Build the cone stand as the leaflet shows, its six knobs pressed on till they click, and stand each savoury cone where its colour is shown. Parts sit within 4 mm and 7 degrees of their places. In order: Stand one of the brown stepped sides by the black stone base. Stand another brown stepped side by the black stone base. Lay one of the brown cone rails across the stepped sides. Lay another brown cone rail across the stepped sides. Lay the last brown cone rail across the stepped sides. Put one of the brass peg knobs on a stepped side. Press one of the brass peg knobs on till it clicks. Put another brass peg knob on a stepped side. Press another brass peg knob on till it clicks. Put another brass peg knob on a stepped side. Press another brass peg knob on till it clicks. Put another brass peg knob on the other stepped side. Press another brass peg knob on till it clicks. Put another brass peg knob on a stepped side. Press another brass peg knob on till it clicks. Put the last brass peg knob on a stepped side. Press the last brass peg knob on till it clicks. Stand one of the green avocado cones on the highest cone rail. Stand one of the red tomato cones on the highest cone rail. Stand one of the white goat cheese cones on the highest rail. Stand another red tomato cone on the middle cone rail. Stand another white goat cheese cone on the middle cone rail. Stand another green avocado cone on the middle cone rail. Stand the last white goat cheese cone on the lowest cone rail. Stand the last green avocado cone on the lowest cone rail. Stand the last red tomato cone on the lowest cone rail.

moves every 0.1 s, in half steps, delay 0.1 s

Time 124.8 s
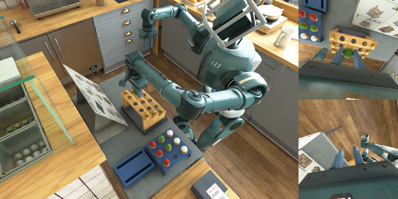C550 R497690518500600500596500528029e551654567 L480681411501600500442500581032e530632355

L455520563
L468536542
L483542519500498503500
L493534504
L497518500
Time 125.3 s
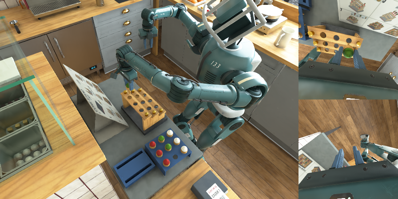C550 R497690518500600500596500528029e551654567 L470686425500600500441500581032e524637374

L499504499
hold
hold
hold
L497528497
L496554496499500499500e496520498
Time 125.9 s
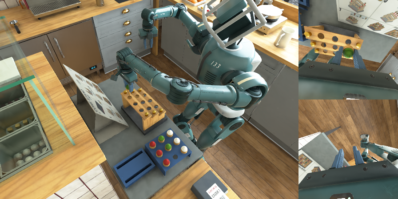C550 R497690518500600500596500528029e551654567 L469689425499600500441499581032e524638373

L496564496
L499556499
L500544500
L500530500
L501516501
